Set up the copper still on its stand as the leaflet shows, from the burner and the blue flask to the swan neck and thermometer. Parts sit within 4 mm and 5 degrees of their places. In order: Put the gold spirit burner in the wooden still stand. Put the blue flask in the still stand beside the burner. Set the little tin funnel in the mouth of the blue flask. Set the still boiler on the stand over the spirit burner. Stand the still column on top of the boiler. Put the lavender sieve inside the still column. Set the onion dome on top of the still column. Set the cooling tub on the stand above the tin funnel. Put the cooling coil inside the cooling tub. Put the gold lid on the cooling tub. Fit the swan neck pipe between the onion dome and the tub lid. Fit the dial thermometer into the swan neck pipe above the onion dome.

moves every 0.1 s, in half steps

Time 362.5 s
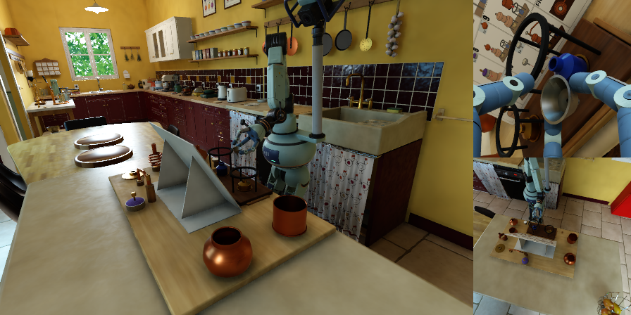C520 R496584515425543449535590524038t500473647i523513647m476515647e546477581

hold
R499500498498500500500
R491502487496500501500
R483504479494500500500i496499498m504498498
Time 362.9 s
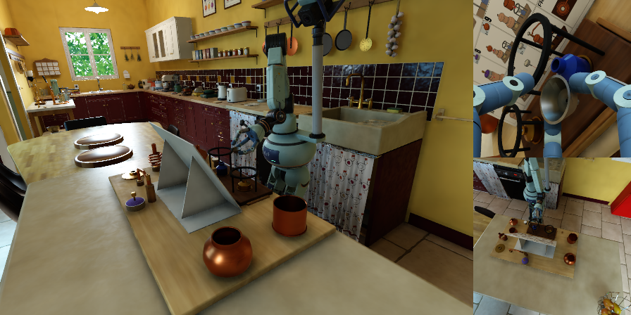C520 R495584513425541448535591522038t500473647i523513647m476515647e546477580

R477504476
R473500477i497500498
R472502481
R472504481i497500499
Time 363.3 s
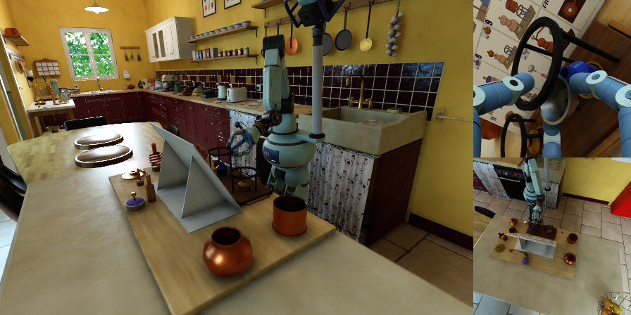C520 R489585508425541447535591521038t500473647i523513646m477513646e543480578

R470504480
R470504480
R472502481
R472502481i497500500
